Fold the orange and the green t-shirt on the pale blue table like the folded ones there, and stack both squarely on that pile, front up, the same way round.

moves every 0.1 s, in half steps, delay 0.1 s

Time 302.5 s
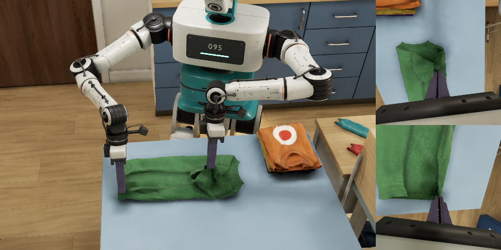C541 R455796502504594466511466407003e417740591 L528780517498598478510478403002e604705530

R498504508492500498500 L497516538498502498500
R498504508492500500500 L497516538497502497500
R500504510492500500500 L497518538497502497500
R500504510492500498500 L497520538498502498500
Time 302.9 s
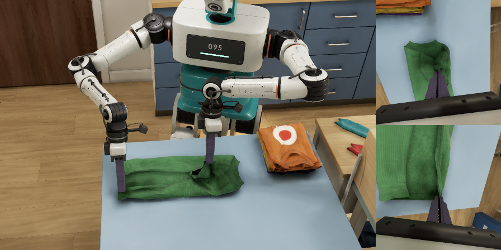C541 R455797504504592460511460409003e414741596 L527783525500597476508476403002e601706529

R498506508492500498500 L497522538498504498500
R498508508492500498500 L498524536497504497500
R498506508492500498500 L498526534497502497500
R500506508492500498500 L497526532498502498500e478506499
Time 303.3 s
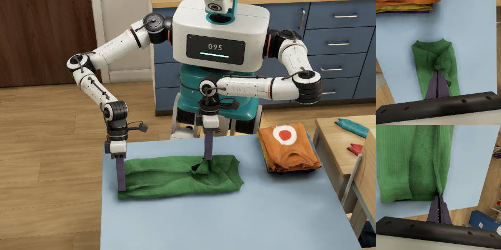C541 R455799506505589455510455411003e412742601 L527788534501596474505474404002e596707529

R501506506492500500500 L498526528498502498500e475504500
R499506504492500500500 L499524524497502497500
R499508504494500499500 L499526520498502498500
R501508504494500499500 L498524516498502498500
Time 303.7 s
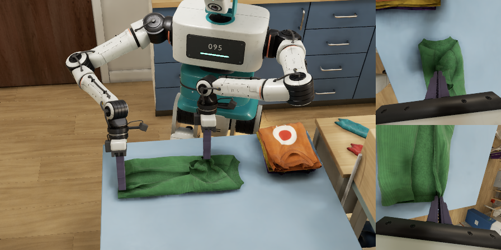C541 R454800508506586450510449414003e410742605 L526794540502596472504472404002e590709529

L500514510
hold
hold
hold
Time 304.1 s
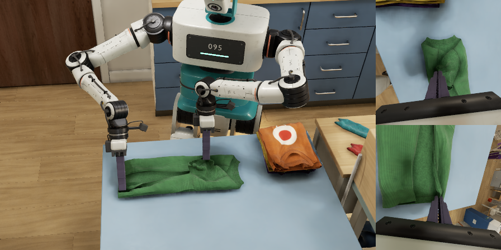C541 R455801508506585447509447416003e410743607 L526797542503596471502471404002e588711529

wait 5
R500502502 L500504502
R499504504502500500500 L500508502
R499506504504500501500 L499510504
R499504504506500501510 L501508504500500500510
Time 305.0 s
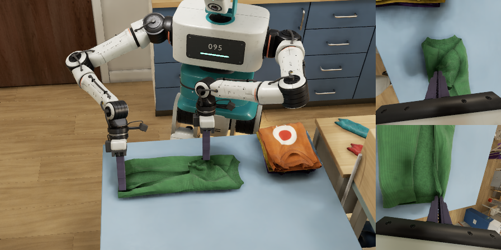C541 R454801509506585448510448415003e410743607 L526798542503596471503471404002e587711529

R499502506508500502506 L501504504500500500507
R499502506512500501512 L501500506500502500514
R499502506512500501500 L499500506
R499500506512500501519 L499500506500500500512
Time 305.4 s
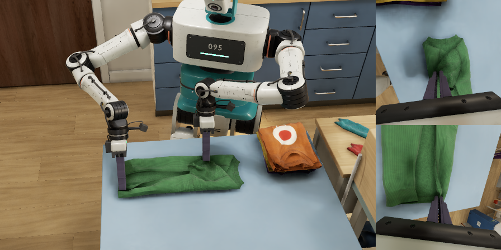C541 R454802510505589454510454412003e411743604 L526799544503596471502471404012e587712529

R498500508512500501500e504490482 L499500506
R500500510512500503500 L498500508
R499500512510500502500 L500498510
R499498514506500499500 L499496514
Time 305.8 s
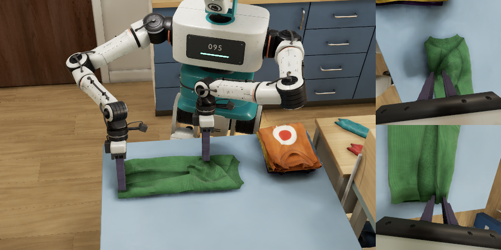C541 R454802512504592462511462408022e412741601 L526799545503596471502471404024e586712529

R497496520506500499500 L498496516
R497496522506500501500 L498494516
R497494522506500501500 L499492514
R497494522506498501503 L498490510500500500504
